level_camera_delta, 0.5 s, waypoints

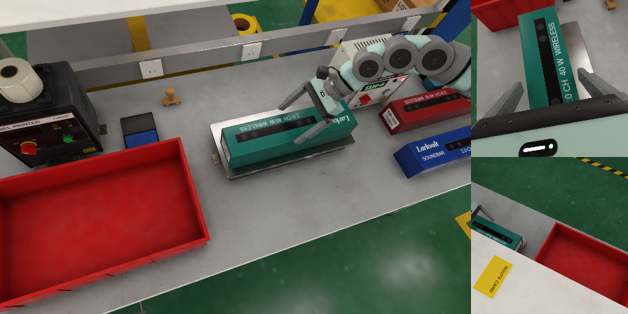R 239 696 457, -55 82 -19, -32 1 95, 110. Base. Camera 867, 10 90 43, 99 -11 0

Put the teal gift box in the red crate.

R502565500501500500500
